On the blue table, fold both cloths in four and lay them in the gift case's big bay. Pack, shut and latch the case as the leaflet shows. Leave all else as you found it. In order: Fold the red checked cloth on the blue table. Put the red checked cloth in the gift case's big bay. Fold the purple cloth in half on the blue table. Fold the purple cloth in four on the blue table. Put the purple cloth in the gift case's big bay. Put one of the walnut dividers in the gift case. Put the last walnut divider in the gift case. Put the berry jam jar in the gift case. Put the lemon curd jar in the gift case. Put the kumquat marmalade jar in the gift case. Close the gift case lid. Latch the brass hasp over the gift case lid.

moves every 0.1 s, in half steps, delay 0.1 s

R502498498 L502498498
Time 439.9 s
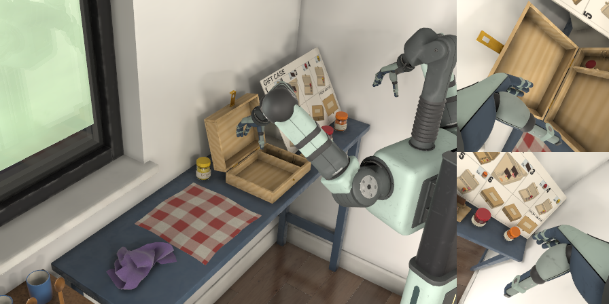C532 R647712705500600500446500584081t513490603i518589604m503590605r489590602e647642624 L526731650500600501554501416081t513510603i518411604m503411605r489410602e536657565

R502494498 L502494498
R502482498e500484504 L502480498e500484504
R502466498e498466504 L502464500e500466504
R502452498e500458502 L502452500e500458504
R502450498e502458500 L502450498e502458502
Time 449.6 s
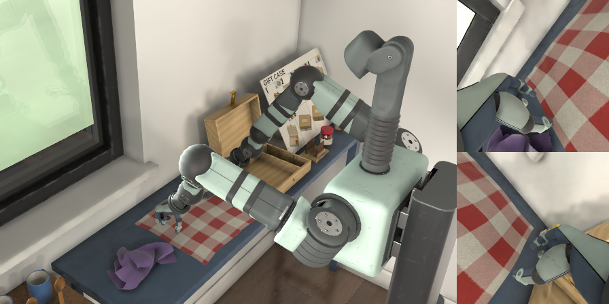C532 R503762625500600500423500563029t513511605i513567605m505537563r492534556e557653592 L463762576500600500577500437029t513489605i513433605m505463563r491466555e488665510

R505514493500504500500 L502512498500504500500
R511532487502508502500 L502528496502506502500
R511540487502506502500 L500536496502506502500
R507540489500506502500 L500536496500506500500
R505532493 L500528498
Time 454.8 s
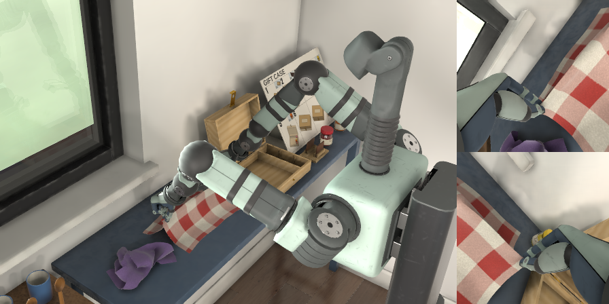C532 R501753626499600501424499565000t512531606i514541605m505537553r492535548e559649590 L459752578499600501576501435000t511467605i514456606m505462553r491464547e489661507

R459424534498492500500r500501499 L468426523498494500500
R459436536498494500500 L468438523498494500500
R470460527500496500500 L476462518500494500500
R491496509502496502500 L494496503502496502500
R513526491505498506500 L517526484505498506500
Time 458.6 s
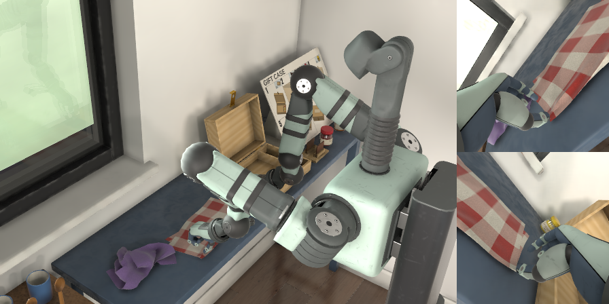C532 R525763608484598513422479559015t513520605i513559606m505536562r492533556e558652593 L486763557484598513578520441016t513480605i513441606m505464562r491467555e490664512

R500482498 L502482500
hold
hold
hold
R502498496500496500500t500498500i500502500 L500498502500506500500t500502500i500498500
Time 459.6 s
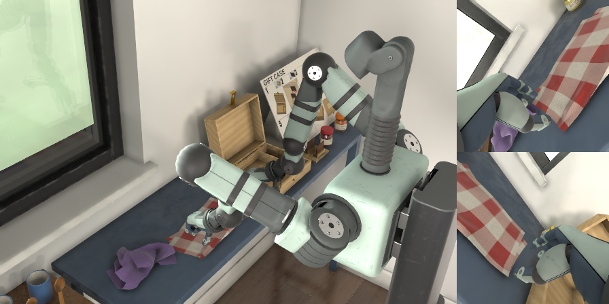C532 R524758607485598510414482547026t513513605i513566606m505537563r492533556e566645597 L484757560487598511569517429026t513487605i513434606m505464562r491467555e487659500

R493486489497464494500 L485488532494536497500
R491486489499464494500 L485488530494536497500
R493488491499464492500 L485488530494536497500
R493486489499464492500 L485488530494536497500
R493486491499464494500 L483488530494536497500
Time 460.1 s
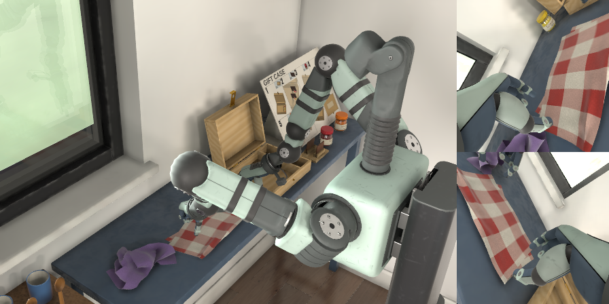C532 R521754604491600504401491513028t513511605i513567606m505537563r492533556e576642605 L479754570494600508538510408028t512489605i512433606m505464562r491467555e485659493

R493488491499464494500 L485488530494534497500
R493488489499464492500 L485488530494534497500
R493488489499466492500 L485488530494536497500
R491490487499466492500 L488490527494534497500
R488494483499466494500 L497492528496534496500
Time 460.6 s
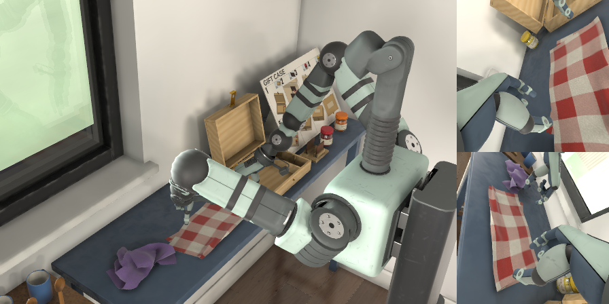C532 R519751601496600501402497482028t513511605i513567606m505537563r492533556e577642606 L474751577498600503509503400028t512489605i512433606m505464562r491467555e485660496

R484498475500464496500 L507498531498536498500
R479502472500464498500 L517502533498536500500
R477504468500466500500 L525506534498534500500
R477506464500466500500 L527506536500534500500
R475508464500464500500 L529508533500536500500
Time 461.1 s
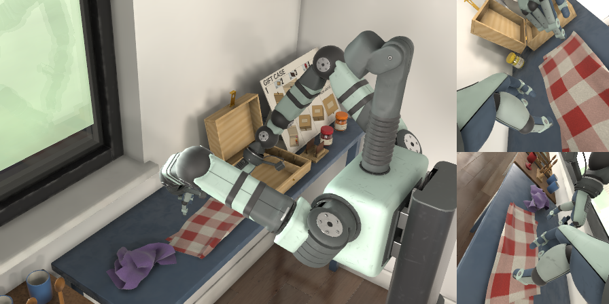C532 R513752593500600500415500447028t513511605i513567606m505537563r492533556e571646604 L477752587500600500472500404028t512489605i512433606m505464562r491467555e488665509

R474508462500464500500 L529508533500536500500
R477506464500466500500 L527506534502534500500
R479506468500470500500 L527506530502530500500
R484504475500478500500 L522504520500522500500
R491502485500484500500 L513502513500516500500
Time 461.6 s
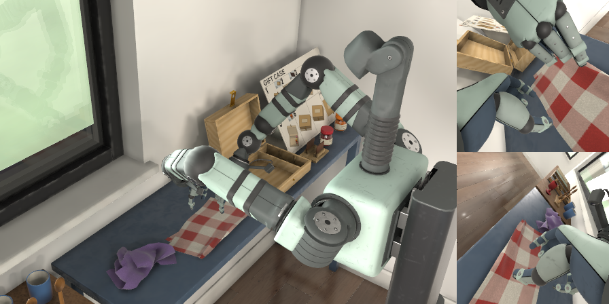C532 R506754584500600500436500423028t513511605i513567606m505537563r492533556e563652601 L484754597500600500443500418028t512489605i512433606m505464562r491467555e492672519

R497500492 L507500505
hold
hold
hold
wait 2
L500500496
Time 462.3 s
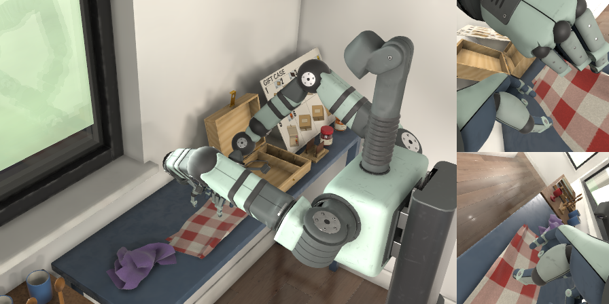C532 R505754583501600500439500420028t513511605i513567606m505537563r492533556e563652601 L485754598500600500439500420028t512489605i512433606m505464562r491467555e492673521

hold
hold
hold
R500516498500496502500 L503514494500498500500
R500536498500494502500 L503530488500494500500
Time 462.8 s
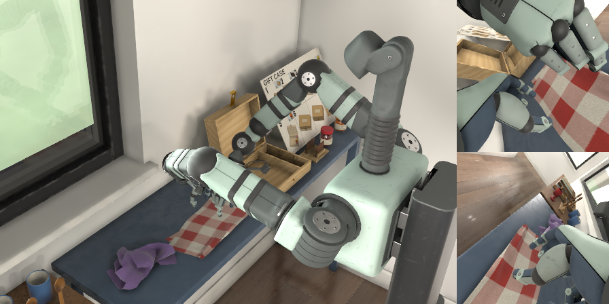C532 R505756583500600500440500420028t513511605i513567606m505537563r492533556e562654601 L485756597500600500440500420028t512489605i512433606m505464562r491467555e492673520

R498552498500492500500 L500544482502490498500
R496560498498490500500 L498550480502490498500
R498556496498492500500 L501548484502492500500
R500544498500494502500 L503540490
R502530498 L503528494500498500500
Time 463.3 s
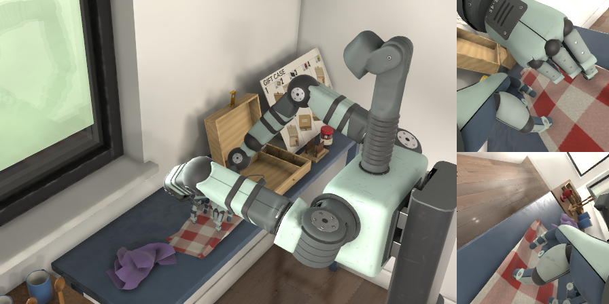C532 R504770582500600498447499415028t513511605i513567606m505537563r492533556e557666603 L485768593501600501446502416028t512489605i512433606m505464562r491467555e489680519

R504520498 L502518498
L502510498
R502506500
hold
hold
Rt501503500i500498500 Lt500497500i500502500
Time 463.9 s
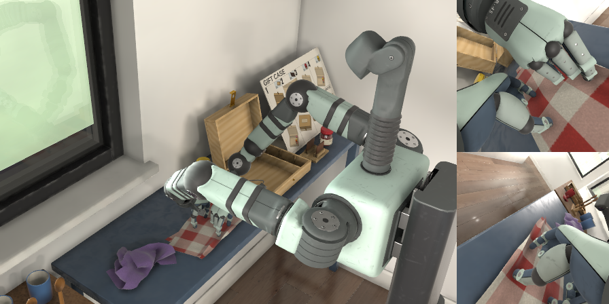C532 R504773582499600499447499415029t512510604i513567606m505537563r492533556e556668603 L485770593501600501446501416029t512489604i512433606m505464562r491467555e490681519

Rt500506500i500495500 L502506498t500494500i500505500
hold
R502506500i500494500 Li500505500
Rt500505500i500494500 Lt500495500i500506500
Rt500505500i500494500 Li500506500
Ri500493499 Lt500495500i500507500
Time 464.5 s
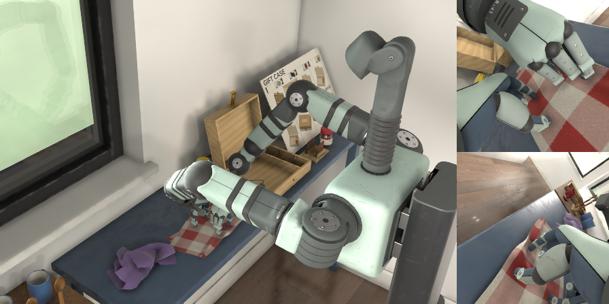C532 R504772582499600499447499415024t512513604i513562606m505537563r492533556e556668603 L485770593501600501446501416023t512486605i512437606m505464562r491467555e490681519

Rt500505500i500493499 Li501507500
Ri500493500 Lt501495500i501508500
Rt500505500 Lt501495500i501508500
Rt500505500i500495500 Lt501495500i501508500
Rt501506500i501493500 Lt500495500i501509499
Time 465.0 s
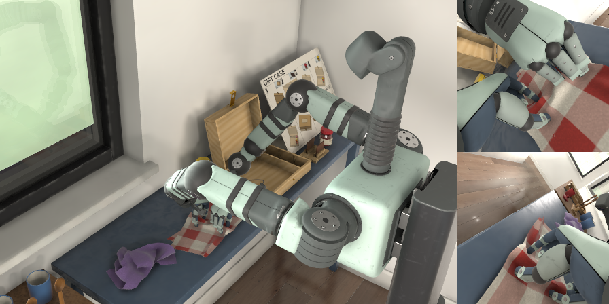C532 R504772582499600499447499415017t512516605i513554606m505537563r492533556e556668603 L485770594501600502446502416015t512482605i513445606m505464562r491467555e490681519

Rt501506500i501493500 Lt500494500i501509499
Rt501506500i501493500 Lt500494500i501508499
R504508500t500506500i501493499 Lt500494500i501506499
Rt500507499i501492498 Lt500493500i501506499
Rt500507500i501493498 Lt500493499i501505498
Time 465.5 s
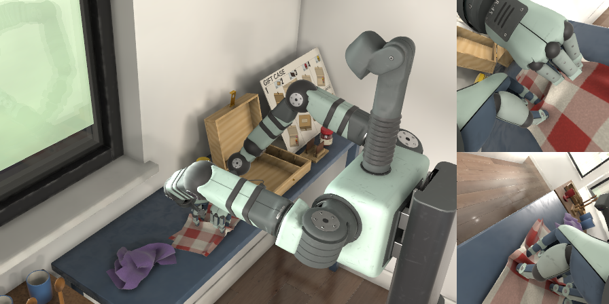C532 R504772582499600499447499415007t512521605i514545606m505537563r492533556e556668603 L484770593501600501447502416003t513476605i514457605m505464562r491467555e489681519

Rt501507500
Rt501503500i500499500 Lt500498499
Rt501508498i501495498m500500499r500500499 Li500501500
Rt501513496i502490496m501500497r500500497
Rt501514496i502489495
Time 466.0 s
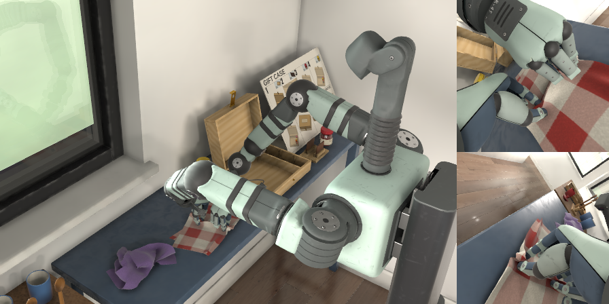C532 R504772582499600499447499415002t512524605i514540605m505537562r492533555e556668603 L485770593501600501446501416000t512473605i515459605m505464562r491467555e490681519

Rt501513497m500500497 Li500502499
Rm500500497r500500498 Lt500497500i499500500
Rr500500498 Lt501493498i501504498m500500499r500499499
Rt501514496m500500497r500500498 Lt501489497i501508497m500500497r500500497
Rr500500498 Lt501489497i502509497
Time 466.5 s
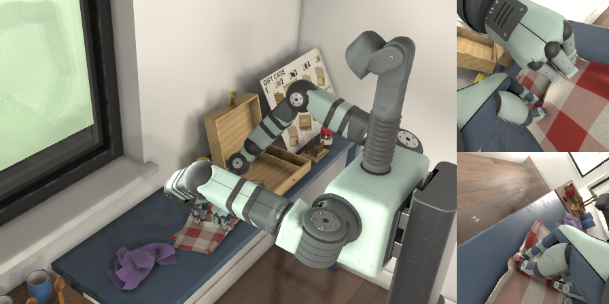C532 R504772582499600499447499415000t512525605i516537603m505537557r492533551e556668603 L485770593501600501446501416000t513472604i514459605m505464561r491466554e490681519

Rm500500497r500500498 Lm500500497r500500498
Rr500500498 Lt501489497m500500497r500500498
Rm500500498r500501498 Lt501487497i501510496r500500498
Rm500501498 Lm500500497r500500498
Lt501486497r500499498
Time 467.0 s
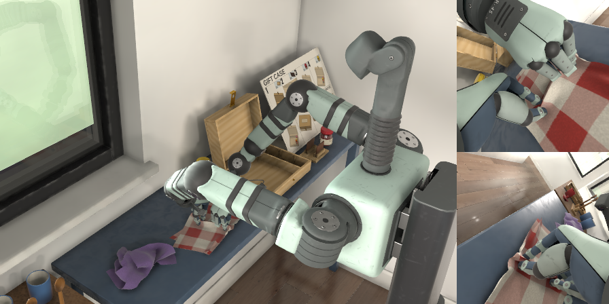C532 R504772582499600499447499415000t512525605i516537603m505537553r492534548e556668603 L485770593501600501446501416000t513472605i521461604m505463556r491466551e490681519

Rr500501499 Lm500500498r500499498
Lt501486496m500500498r500499498
Rr500501499 Lm500499498r500499498
Rr500501499
Lm500499499r500499499
Li495509496
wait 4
R502506500 L500506498
R502498500 L500498498
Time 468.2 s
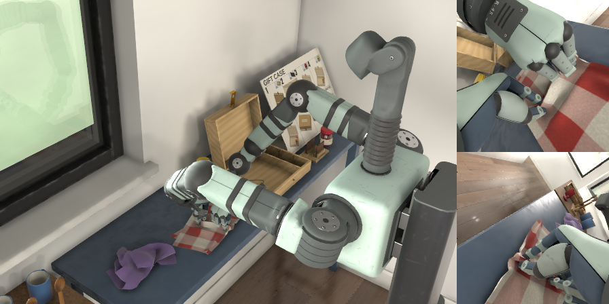C532 R504772582499600499447499415000t512525605i516537603m505538553r492536546e556668603 L485770593501600501446501416000t512471605i520461605m505462553r491464547e490681519

R504486498 L500490498
R504468498 L500474498e497486490
R504452498 L502460498e495482486
R504452496 L504460498e499480492
R504462498 L502470498
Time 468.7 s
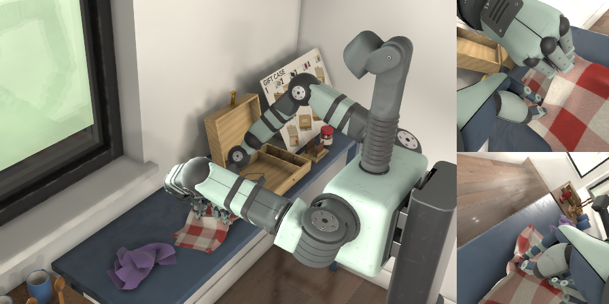C532 R504764582499600499447499415000t512526605i516537603m505538553r492536546e558661602 L485763593501600501447502415000t512471605i520461605m505462553r491464547e489676517

R502480500 L500484500
R502494500
hold
L502498498
hold
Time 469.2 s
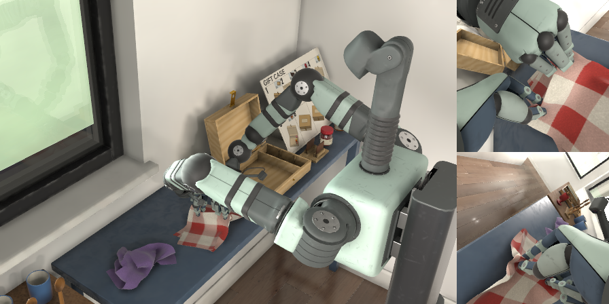C532 R504762582499600499447498415000t512526605i516537603m505538553r492536546e559659602 L484762593501600501446501416000t512471605i520461605m505462553r491464547e489675517

hold
hold
R502496498 L500498498
R499486494 L499486494
R499470486 L497470488
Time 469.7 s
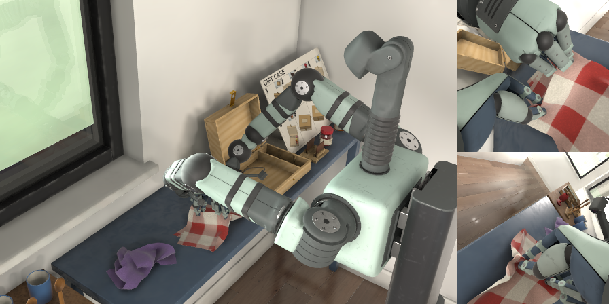C532 R504760582499600499447498415000t512526605i516537603m505538553r492536546e559658601 L484760593501600501446502416000t512471605i520461605m505462553r491464547e489674516

R496450474 L492448477
R491432463500502500500 L487432467500502500500
R485424451500504500500 L482426457500504500500
R483424445500506500500 L479426452500506500500
R481428442500508500500 L479428448500508500500
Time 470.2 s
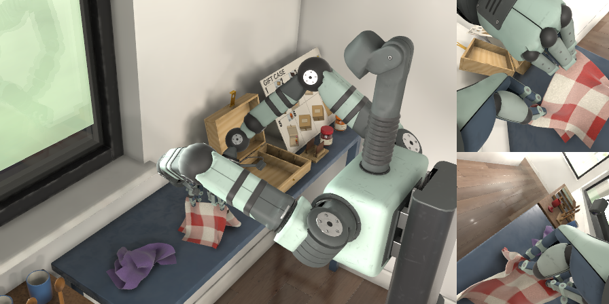C532 R500743571499600499444499417000t512526605i516537603m505538553r492536546e563646593 L480743584501600501444502417000t512471605i520461605m505462553r491464547e488660506

R480430440500508500500 L479428448500510500500
R483432441500508500500 L479432450500510500500
R483436447500508500500 L482436453500508500500
R488452459498506500500 L487452465498506500500
R493470472498504500500 L490468479498504500500
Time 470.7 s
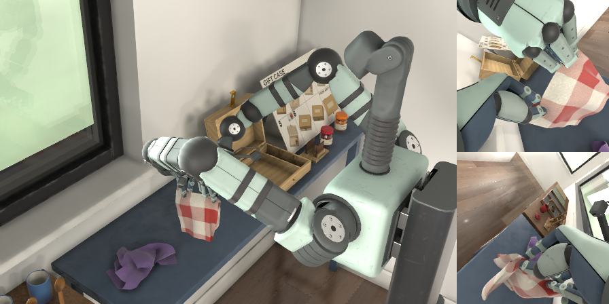C532 R495726557499600499438499421000t511526605i516537603m505538553r492536546e566637584 L475726571501600502438502421000t513470605i521461605m505462553r491464547e490650494

R497484490 L495484492
R502494498
L500500500
hold
hold
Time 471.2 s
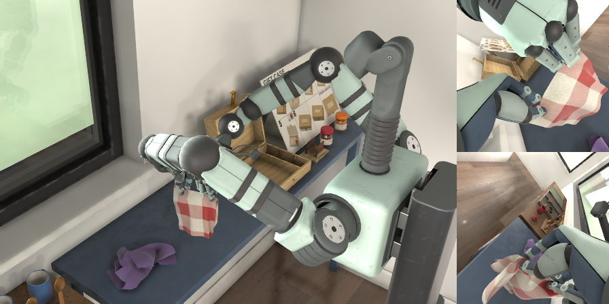C532 R494724555499600499438499422000t510526604i516537603m505538553r492536546e566636583 L475724570501600501438501422000t513470605i521461605m505462553r491464547e490649493

hold
B501494500
B501484500
B502473500
B504463499
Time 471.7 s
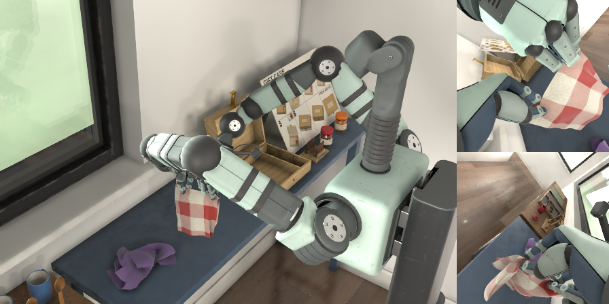C532 R496724558500600499438499422000t510526604i516537603m505538553r492536546e568636585 L476724572502600501438502422000t513470605i521461605m505462553r491464547e492649496

B505454499
B505446499
B505441499
B505438500
B506436500
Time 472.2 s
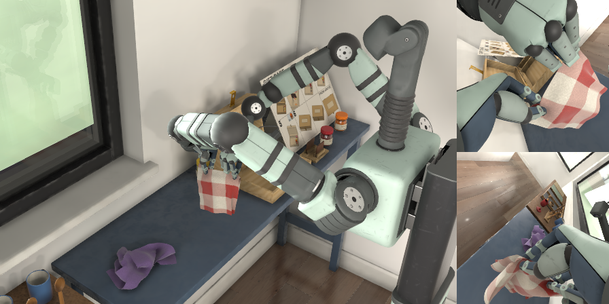C532 R512724584499600499437499422000t510526604i516537603m505538553r492536546e583636608 L492724598501600501438501422000t513470605i521461605m505462553r491464547e506649519

B506436499
B506438499
B505442499
B505448499
B504456499
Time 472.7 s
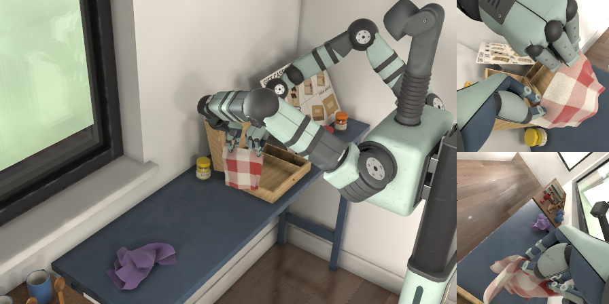C532 R532724616499600498437498422000t510526604i516537603m505538553r492536546e604636642 L512724630501600501437501422000t513470605i521461605m505462553r491464547e527649553

B503466499
B502476500
B501487500
hold
hold
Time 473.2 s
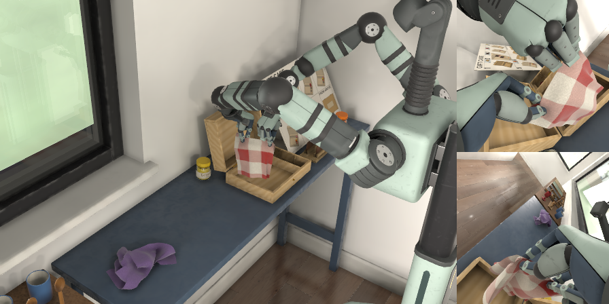C532 R538724626499600498437498422000t510526604i516537603m505538553r492536546e610636652 L519724640501600501437501422000t513470605i521461605m505462553r491464547e533649563

hold
hold
hold
L504498504
R504498500 L504498500
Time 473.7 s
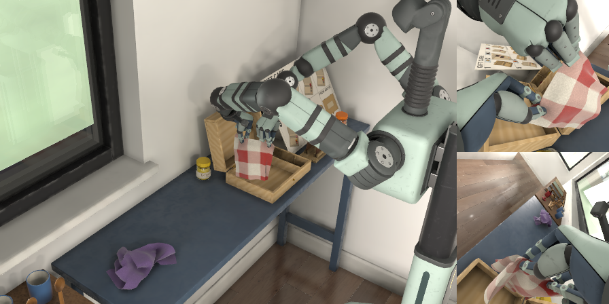C532 R538724625499600499437499422000t510526604i516537603m505538553r492536546e610636652 L518724639501600501437501422000t513470605i521461605m505462553r491464547e533649563

hold
hold
hold
hold
hold
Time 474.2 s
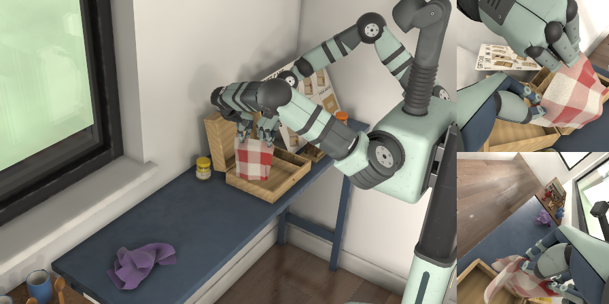C532 R537724625499600499437499422000t510526604i516537603m505538553r492536546e610636652 L519724639501600501437501422000t513470605i521461605m505462553r491464547e533649563

hold
hold
hold
hold
hold
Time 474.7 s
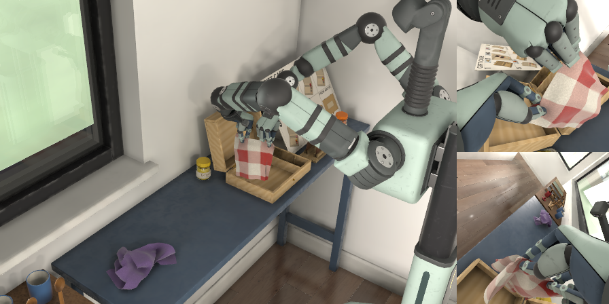C532 R537724625499600499437499422000t510526604i516537603m505538553r492536546e610636652 L519724639501600501437501422000t513470605i521461605m505462553r491464547e533649563

hold
hold
hold
hold
hold
hold
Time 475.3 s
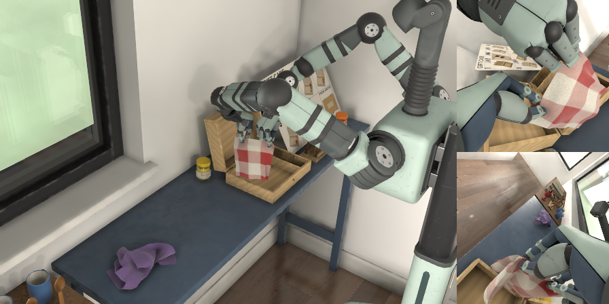C532 R537724625499600499437499422000t510526604i516537603m505538553r492536546e610636652 L519724639501600501437501422000t513470605i521461605m505462553r491464547e533649563

hold
R505512506 L503512506
R505526512 L505526512
R508544517500502500500 L508542517
R510556521 L510556521500502500500
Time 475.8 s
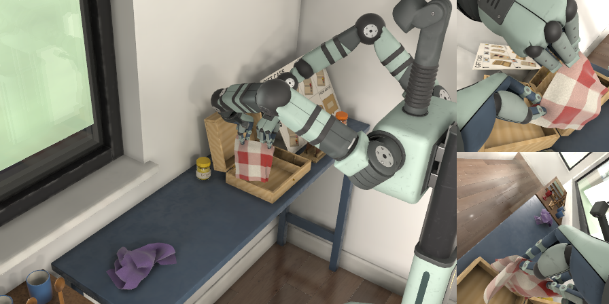C532 R538727626499600499437499422000t510526604i516537603m505538553r492536546e609638653 L519727640501600501437501422000t512470605i521461605m505462553r491464547e533651564

R516564523 L516562523
R522568526 L522564524
R529568535 L529564533
R536568545 L534564541
R541568550 L541566548
